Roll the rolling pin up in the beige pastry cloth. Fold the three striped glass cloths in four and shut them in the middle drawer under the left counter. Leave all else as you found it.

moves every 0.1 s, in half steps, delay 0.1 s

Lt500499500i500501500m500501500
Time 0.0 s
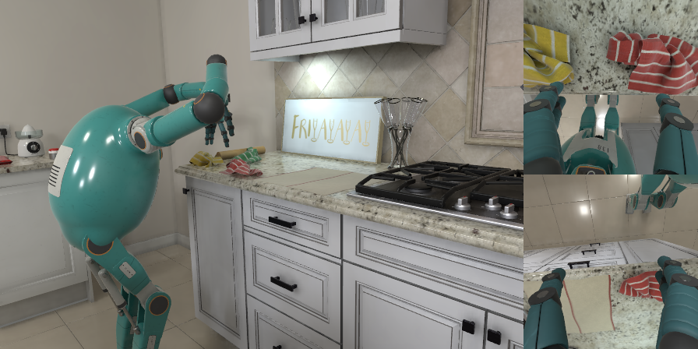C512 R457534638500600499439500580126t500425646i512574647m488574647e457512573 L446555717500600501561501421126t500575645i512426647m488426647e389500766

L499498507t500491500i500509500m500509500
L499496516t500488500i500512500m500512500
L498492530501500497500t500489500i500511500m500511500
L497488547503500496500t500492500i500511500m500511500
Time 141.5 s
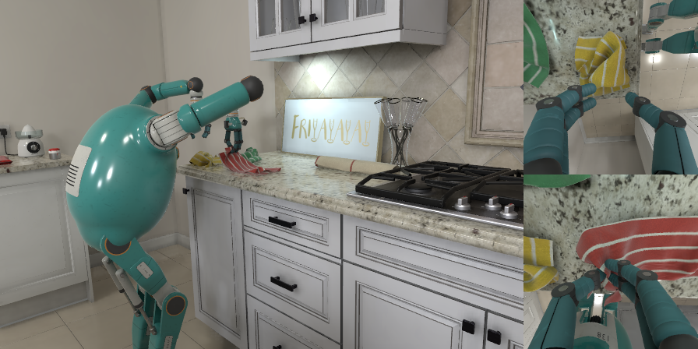C512 R464562722500600500571500430000t500488645i512500646m488500646e487498652 L420549757500600500415500447041t500530645i512472647m488471646e354500794

R515462485502500499500
R517458482502502499500 L500500500
R520452478504502498500
R523446474504502498500e499478460
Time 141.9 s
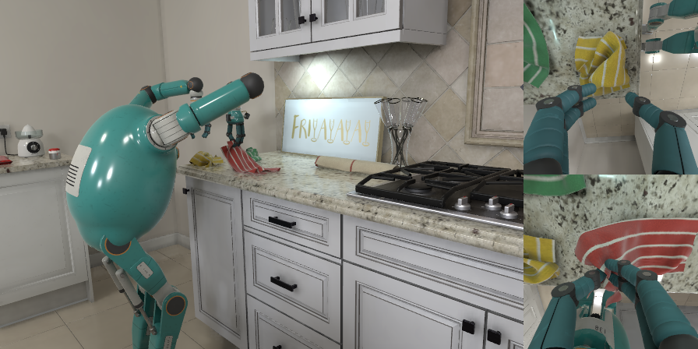C512 R468554719501600502571501429000t500488645i512500646m488500646e487495647 L420549757500600500415500447041t500530645i512472647m488471646e354500794

R524446472e496474462
R524448472502502499500
R526448473504502498500
R525450471504502500500
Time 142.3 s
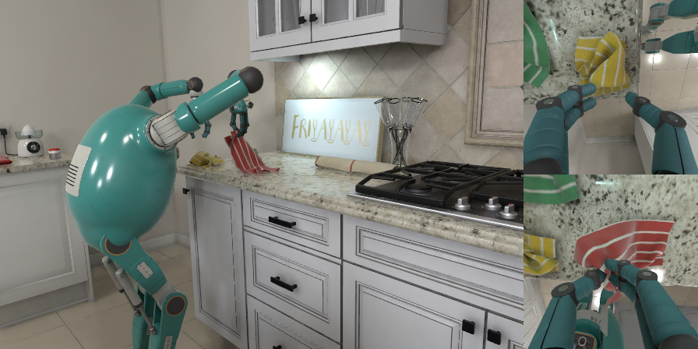C512 R472542713502600505570502428000t500488645i512500646m488500646e486490638 L420549757500600500415500447041t500530645i512472647m488471646e354500794

R524450469504502500500
R524452469504502498500
R523452467
R524452465502502499500
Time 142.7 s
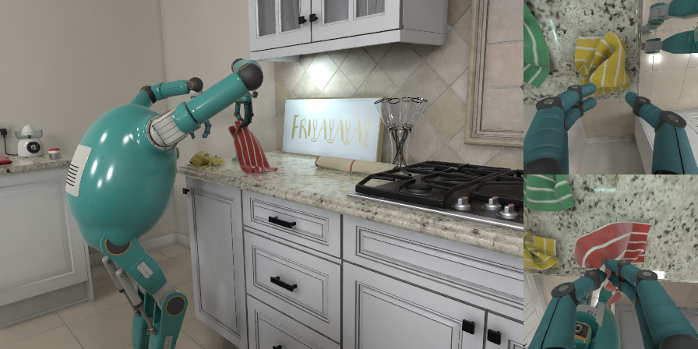C512 R478531706502600508569505428000t500488645i512500646m488500646e486488630 L420549757500600500415500447041t500530645i512472647m488471646e354500794

R522450461504502498500
R520450460
R516448458503502496500
R514450454e487488459
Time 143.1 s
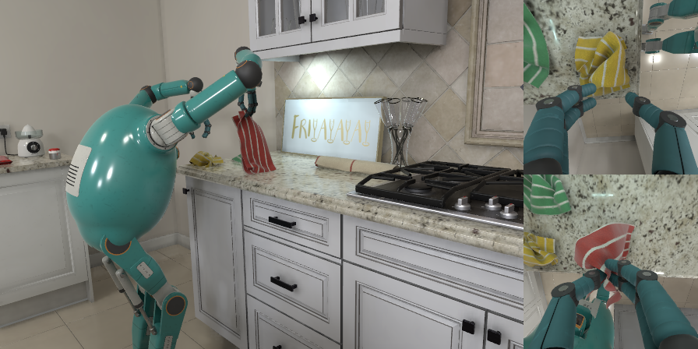C512 R482520697503599511568506427000t500488645i512500646m488500646e485487622 L420549757500600500415500447041t500530645i512472647m488471646e354500794

R514452450504502498500
R513458448
R513466448502502499500
R515472447504502498500
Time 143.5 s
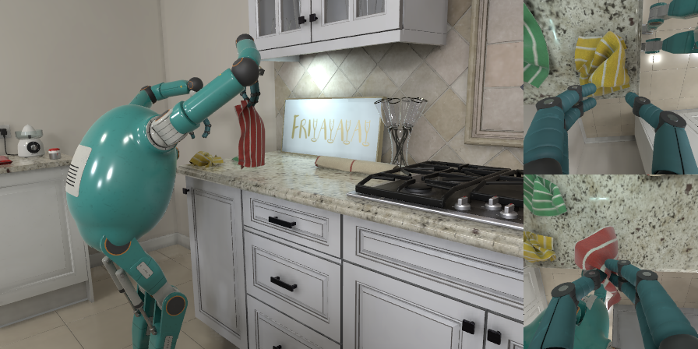C512 R485510687505599513568507427000t500488645i512500646m488500646e483485613 L420549757500600500415500447041t500530645i512472647m488471646e354500794

R517482446504502498500
R518490445502504499500
R518494448501504502500
R518498452
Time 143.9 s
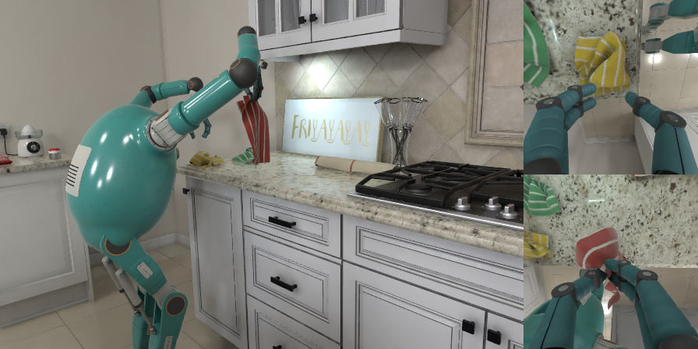C512 R489506675506599516566508425000t500488645i512500646m488500646e482487603 L420549757500600500415500447041t500530645i512472647m488471646e354500794

R516500458501502502500
R514498466500504500500
R509498475e492502481
R505498484e493498486
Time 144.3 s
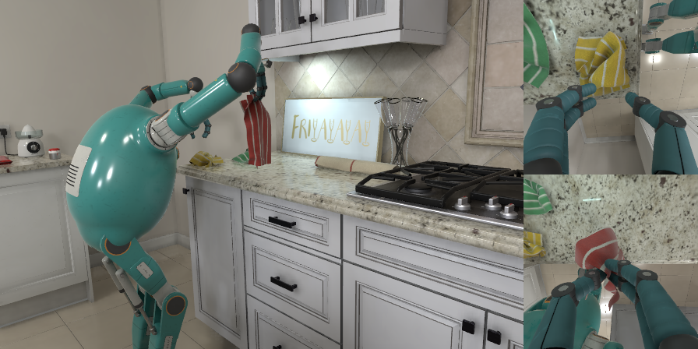C512 R492506666505598517565510425000t500488645i512500646m488500646e481490596 L420549757500600500415500447041t500530645i512472647m488471646e354500794

R503500492
hold
hold
R501500502501500502500
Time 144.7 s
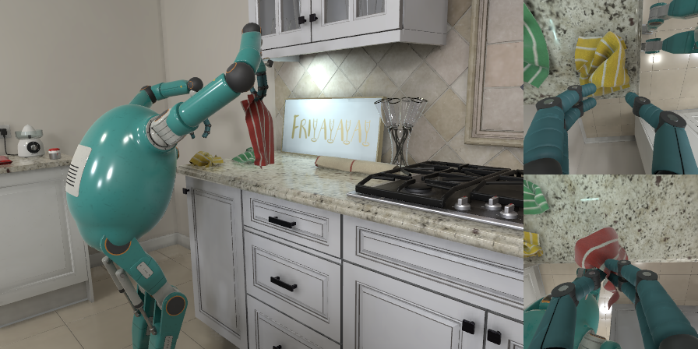C512 R493505663505598516564509424000t500488645i512500646m488500646e480490594 L420549757500600500415500447041t500530645i512472647m488471646e354500794

hold
hold
hold
hold
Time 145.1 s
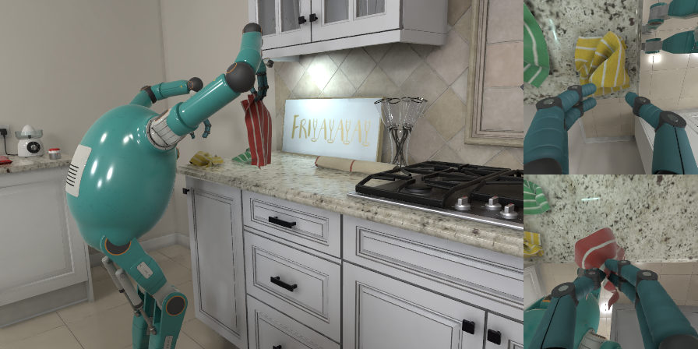C512 R493506663504598517564510424000t500488645i512500646m488500646e480490594 L420549757500600500415500447041t500530645i512472647m488471646e354500794

hold
hold
hold
hold
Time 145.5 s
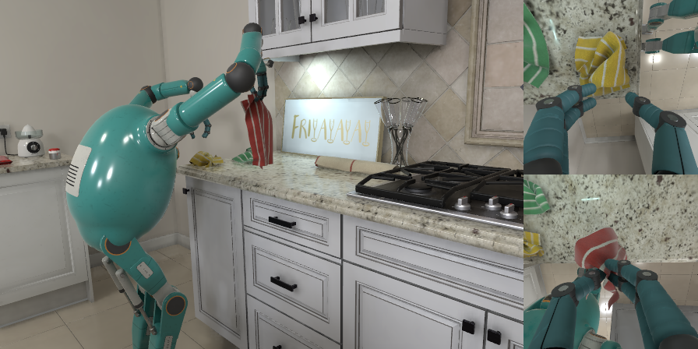C512 R493506663505598517564510424000t500488645i512500646m488500646e480490594 L420549757500600500415500447041t500530645i512472647m488471646e354500794

hold
hold
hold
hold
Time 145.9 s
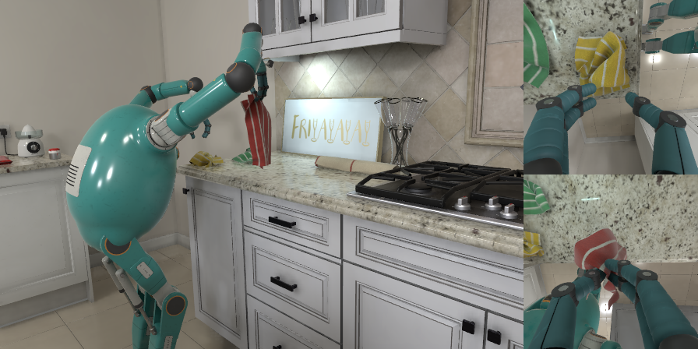C512 R493506663505598517564510424000t500488645i512500646m488500646e480490594 L420549757500600500415500447041t500530645i512472647m488471646e354500794

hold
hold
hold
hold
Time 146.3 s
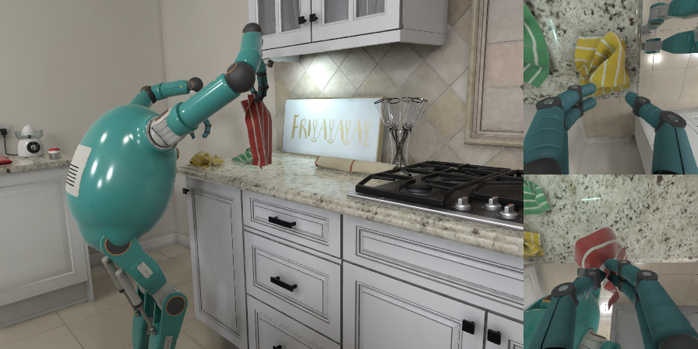C512 R493505663505598517564510424000t500488645i512500646m488500646e480490594 L420549757500600500415500447041t500530645i512472647m488471646e354500794

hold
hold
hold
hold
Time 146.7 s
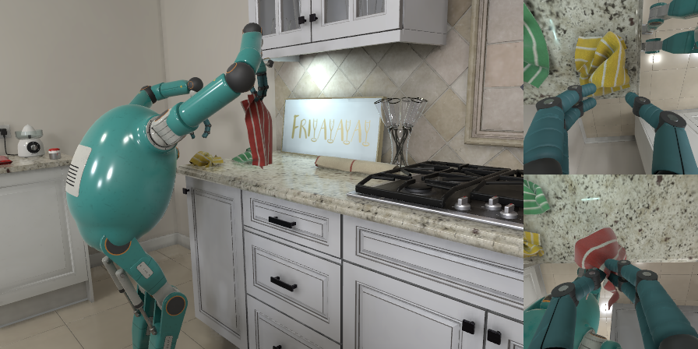C512 R493505663505598517564510424000t500488645i512500646m488500646e480490594 L420549757500600500415500447041t500530645i512472647m488471646e354500794

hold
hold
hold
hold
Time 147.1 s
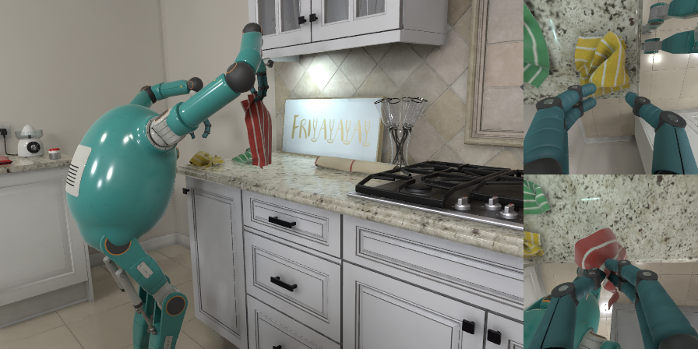C512 R493506663505598517564510424000t500488645i512500646m488500646e480490594 L420549757500600500415500447041t500530645i512472647m488471646e354500794

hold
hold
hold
B492500500
B477500500
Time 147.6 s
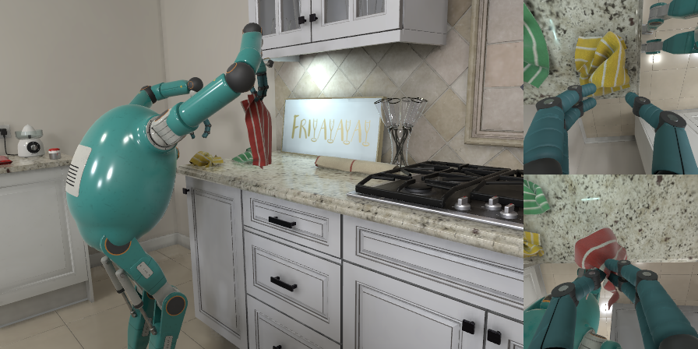C512 R493506663505598517564510424000t500488645i512500646m488500646e480490594 L420549757500600500415500447041t500530645i512472647m488471646e354500794

B465500500
B461500500
B469500500
B485500500
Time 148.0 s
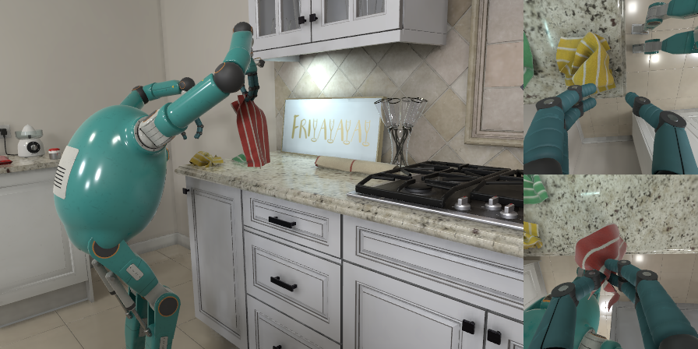C512 R482505655505598517564510424000t500488645i512500646m488500646e470490586 L409549749500600500415500447041t500530645i512472647m488471646e344500786

hold
hold
hold
hold
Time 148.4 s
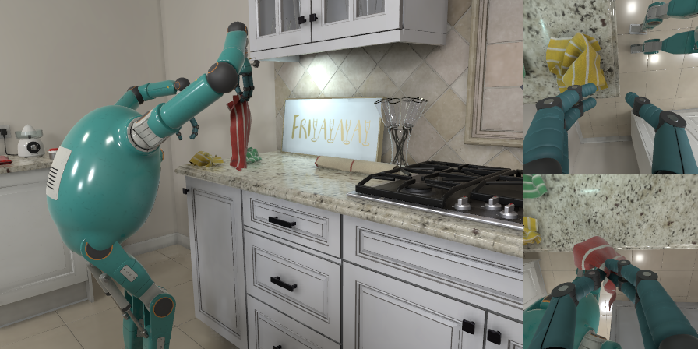C512 R480506654504599517564510424000t500488645i512500646m488500646e467490584 L407549748500600499415500447041t500530645i512472647m488471646e341500784

hold
R500500500
hold
hold
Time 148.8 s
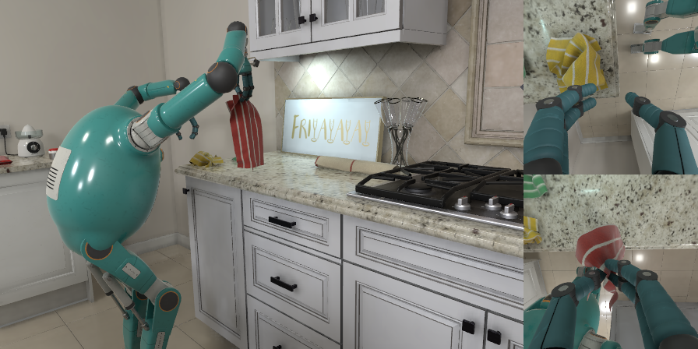C512 R479505653505598517564510424000t500488645i512500646m488500646e467490584 L407549747500600500415500447041t500530645i512472647m488471646e341500784

hold
hold
hold
hold
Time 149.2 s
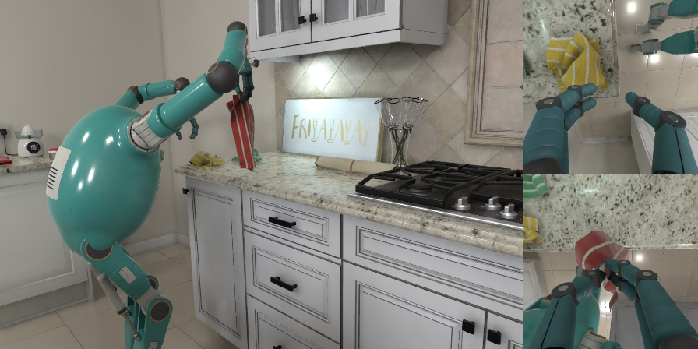C512 R479505653505598517564510424000t500488645i512500646m488500646e467490584 L407549747500600500415500447041t500530645i512472647m488471646e341500784

hold
R499500498500502500500
R498500496500506500500
R498500496498510501500
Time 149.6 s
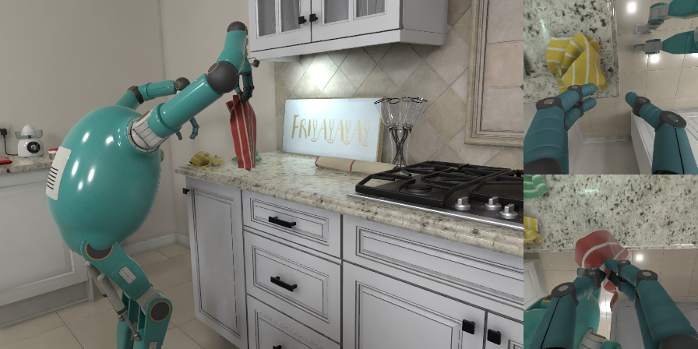C512 R479505653505598517564510424000t500488645i512500646m488500646e467490584 L407549747500600500415500447041t500530645i512472647m488471646e341500784

R497500495499512503500
R494500494499514503500
R494502492499518503500
R494502489499522503500
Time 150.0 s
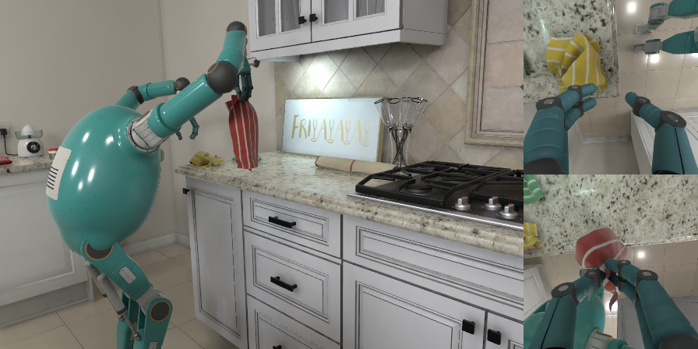C512 R479506652505599516557510418000t500488645i512500646m488500646e466490583 L407549747500600500415500447041t500530645i512472647m488471646e341500784

R494504489499524503500
R493504488499526503500
R493506488498530505500
R493508488498532505500
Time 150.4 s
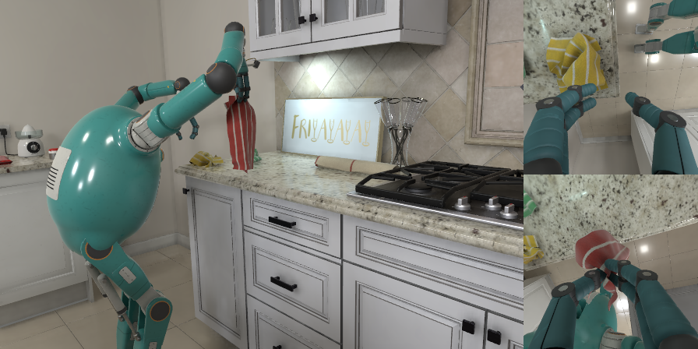C512 R477506650505599514541511409000t500488645i512500646m488500646e466491582 L407549747500600500415500447041t500530645i512472647m488471646e341500784

R493508488497532504500
R493508488497530504500
R493510488498530505500
R494512489498532505500
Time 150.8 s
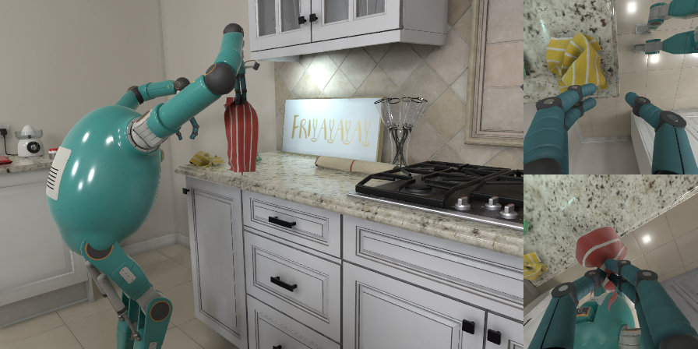C512 R476508647504599511518510402000t500488645i512500646m488500646e465491580 L407549747500600500415500447041t500530645i512472647m488471646e341500784

R497512490497532504500
R497512490497532504500
R497512490499532503500
R497514490499532503500
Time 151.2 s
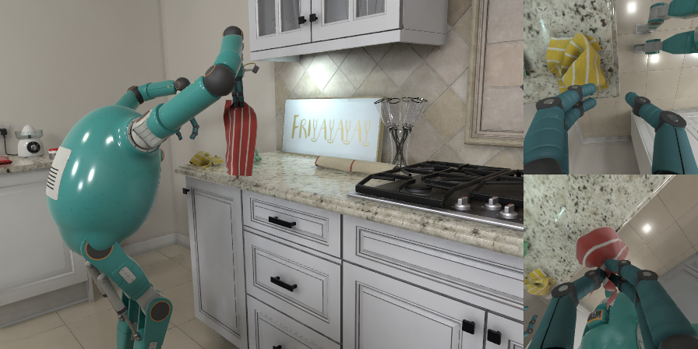C512 R475511645503600508494509401000t500488645i512500646m488500646e465493578 L407549747500600500415500447041t500530645i512472647m488471646e341500784

R500518491497532504500e493498490
R500522491496532502500e494502489
R498522492496532502500
R498528492496532502500
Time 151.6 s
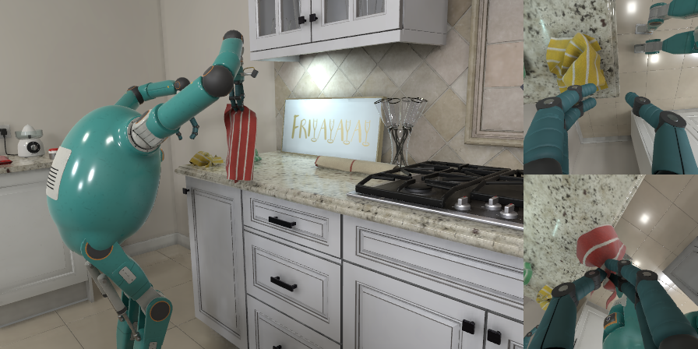C512 R474515643502600506469507405000t500488645i512500646m488500646e464493576 L407549747500600500415500447041t500530645i512472647m488471646e341500784

R500530491496532502500
R500532491496532502500
R501534493499532503500
R501536493499530503500
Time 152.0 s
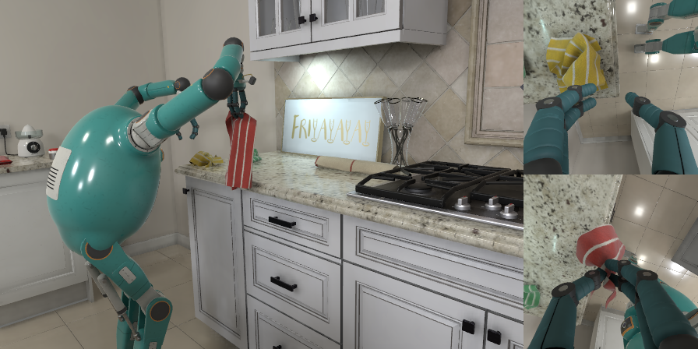C512 R474521641502600502447503415000t500489645i512500646m488499646e464496574 L407549747500600500415500447041t500530645i512472647m488471646e341500784

R502538495496530502500
R501542497496526502500
R501544497498518501500
R503550496500512500500
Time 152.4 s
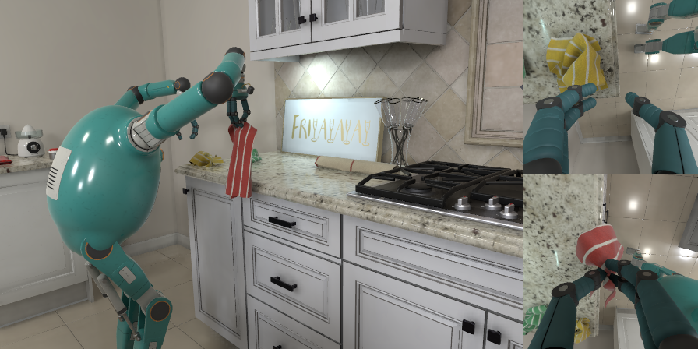C512 R474530640500600500430500429000t500489645i512500646m488499646e464498572 L407549747500600500415500447041t500530645i512472647m488471646e341500784

R503556496
R504562498500504500500
R504564500500504500500
R504564500500504500500
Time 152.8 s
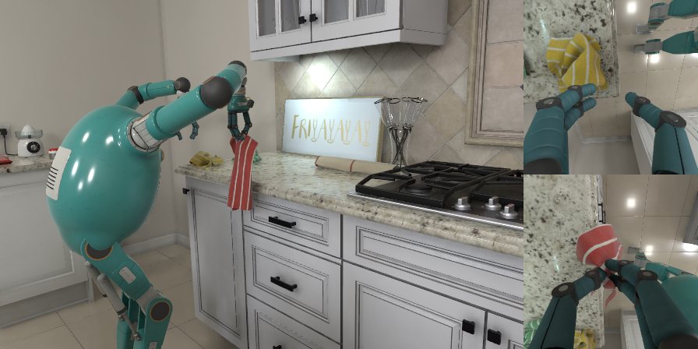C512 R475542639500600500425500434000t500489645i512500646m488499646e463502569 L407549747500600500415500447041t500530645i512472647m488471646e341500784

R503562501502504499500
R505556502502504499500
R510550506
R515544512
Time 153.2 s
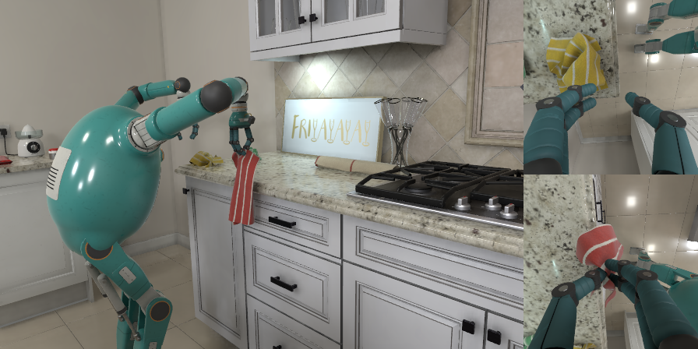C512 R476556639500600500423500436000t500489645i512500646m488499646e463504567 L407549747500600500415500447041t500530645i512472647m488471646e341500784

R518538517e511496517
R521534518e512492523
R521528518
R517522516
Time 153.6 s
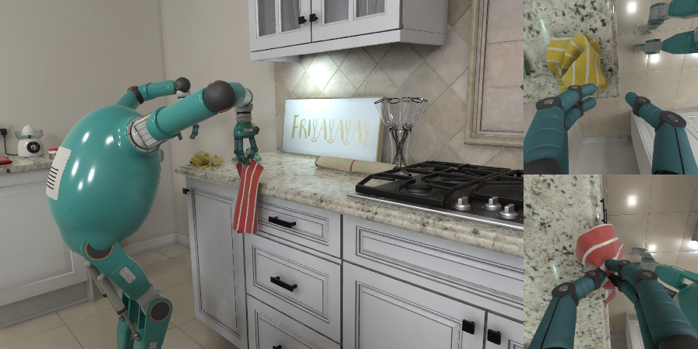C512 R480564643500600500423500437000t500489645i512500646m488499646e465504571 L407549747500600500415500447041t500530645i512472647m488471646e341500784

R515518512
R512512510
R508508507
R505504504
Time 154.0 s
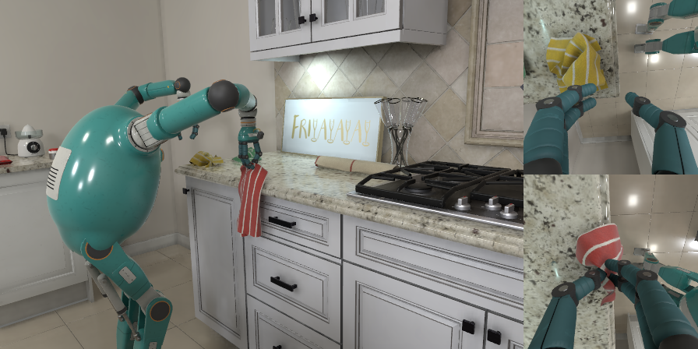C512 R484568646500600500423500437000t500489645i512500646m488499646e468504574 L407549747500600500415500447041t500530645i512472647m488471646e341500784

hold
R500500500
hold
hold
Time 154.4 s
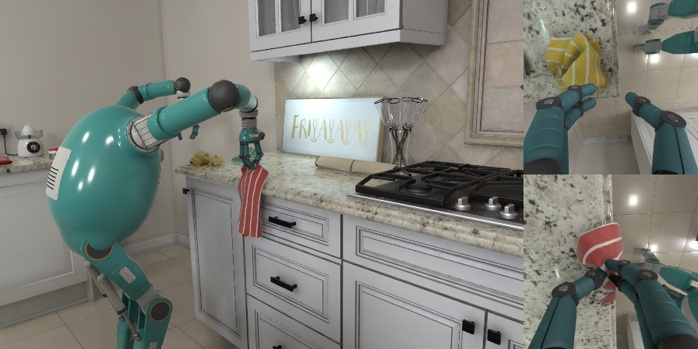C512 R484569646500600500423500437000t500489645i512500646m488499646e468504575 L407549747500600500415500447041t500530645i512472647m488471646e341500784

hold
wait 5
R504500503
R508500507
R513502511
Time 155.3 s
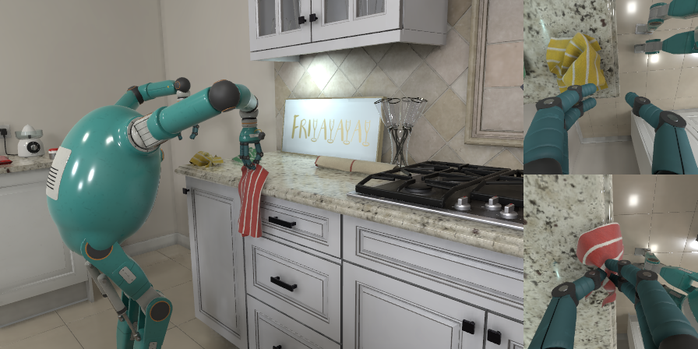C512 R485569646501600500423500437000t500489645i512500646m488499646e468504575 L407549747500600500415500447041t500530645i512472647m488471646e341500784

R517502516
R523502522
R529502525502500499500
R533504528
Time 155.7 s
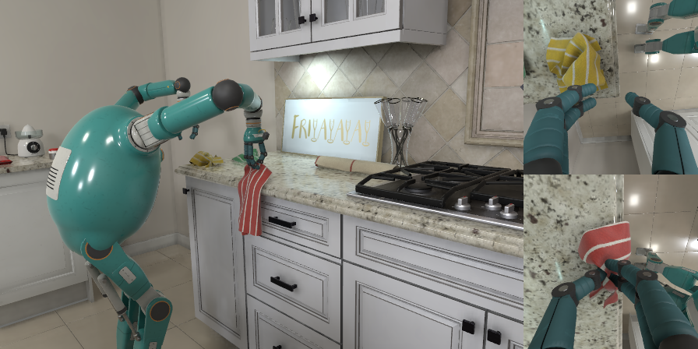C512 R488569650500600500422500437000t500489645i512500646m488499646e470503579 L407549747500600500415500447041t500530645i512472647m488471646e341500784

R534502530502500499500
R534500530503500496500
R534502530
R534502530
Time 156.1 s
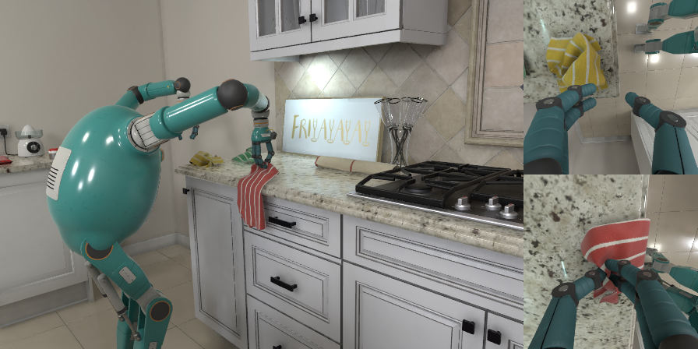C512 R497570656502600502423503437000t500489645i512500646m488499646e474503585 L407549747500600500415500447041t500530645i512472647m488471646e341500784

R535500531502500499500
R536500529503500496500e509496529
R536500529503500494500e508494532
R534498530503500494500
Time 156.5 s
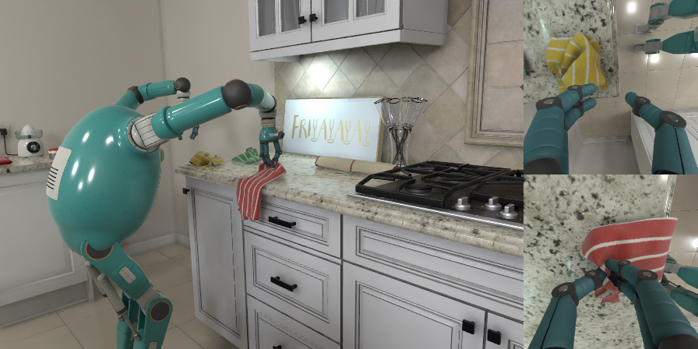C512 R505570663504600503423504437000t500489645i512500646m488499646e476503593 L407549747500600500415500447041t500530645i512472647m488471646e341500784

R534498530504500495500
R534498530504500495500
R534498530504500495500
R534498530504500495500
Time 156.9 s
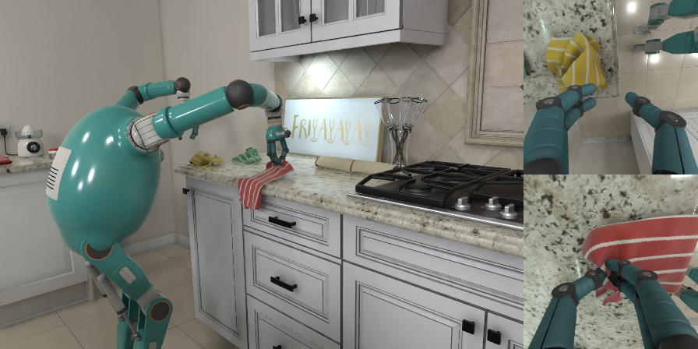C512 R512569670507600505423509437000t500489645i512500646m488499646e478503599 L407549747500600500415500447041t500530645i512472647m488471646e341500784

R534496530503500494500
R536494529503500494500
R534494530504500495500
R534496530504500495500
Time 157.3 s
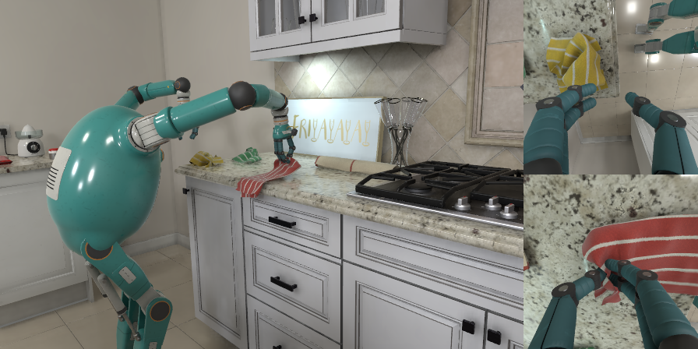C512 R520568676511599508423514437000t500489645i512500646m488499646e480504605 L407549747500600500415500447041t500530645i512472647m488471646e341500784

R534494530504500495500
R533494528504500495500
R529494525503500494500
R525494521
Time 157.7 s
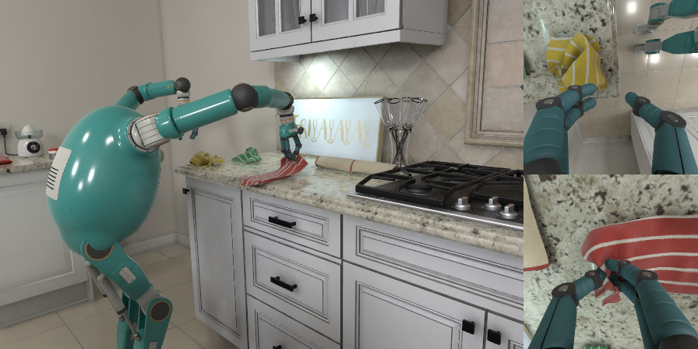C512 R528567682514598511424518438000t500489645i512500646m488499646e481506612 L407549747500600500415500447041t500530645i512472647m488471646e341500784

R520494517503500496500
R515498512
R511498508
hold
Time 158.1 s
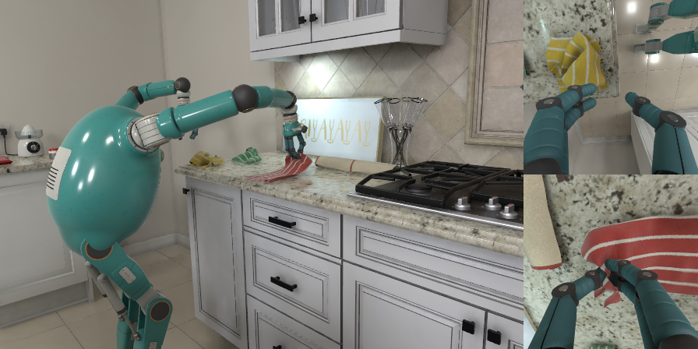C512 R532566686516598512424520438000t500489645i512500646m488499646e481507617 L407549747500600500415500447041t500530645i512472647m488471646e341500784

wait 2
R500500500
hold
R500498500
R499494498
R496488497
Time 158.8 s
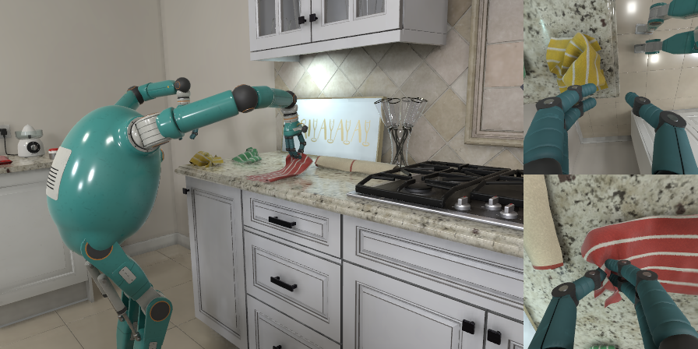C512 R532565686516598512424521438000t500489645i512500646m488499646e481507618 L407549747500600500415500447041t500530645i512472647m488471646e341500784

R494482497e495484498
R493476495
R491470491498500501500
R489470488
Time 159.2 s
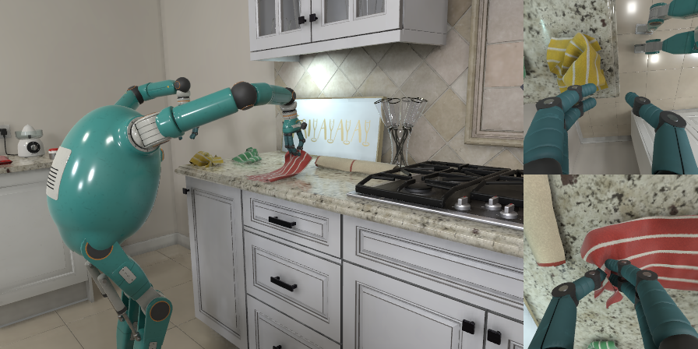C512 R531562685516598513424521438000t500489645i512500646m488499646e480504617 L407549747500600500415500447041t500530645i512472647m488471646e341500784

R487466489499500503500
R485468488499500503500
R481472485
R480478483498500501500
